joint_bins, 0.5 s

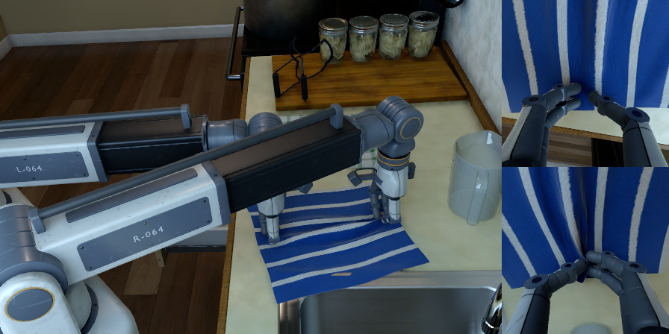R joints 17 91 229 2 -91 -73, 675 -350 928, 1 3 -100, 55 84 3, 0, tips 0 -6 140, 12 9 143, -12 9 143. L joints -43 92 158 -1 -92 96, 479 -217 930, 2 2 -100, -60 -80 -3, 10, tips 0 13 143, 12 -14 145, -12 -14 145. Torso joints 650. Camera -27 -782 1693, 50 61 -61, 73 -67 -7

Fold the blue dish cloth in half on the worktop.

132 127 127 136 129 124 0 128 131 127 128 125 127 128 126 128 124 128 129 121 127 132 0 128 121 126 128 135 126 128 134 126 128
